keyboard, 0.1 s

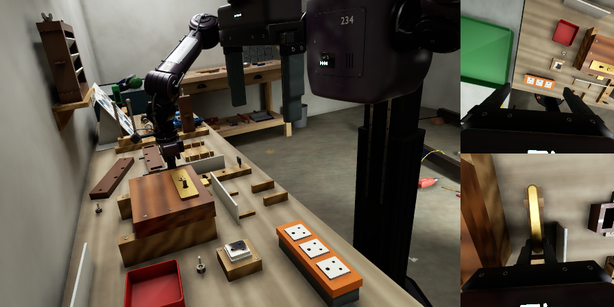R -220 398 855, 0 100 0, -35 0 94, 21. L 32 91 392, 0 100 0, -49 0 87, 110. Base. Camera 445, -4 37 93, 99 11 0

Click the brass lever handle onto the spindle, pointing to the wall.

R> r2 x21
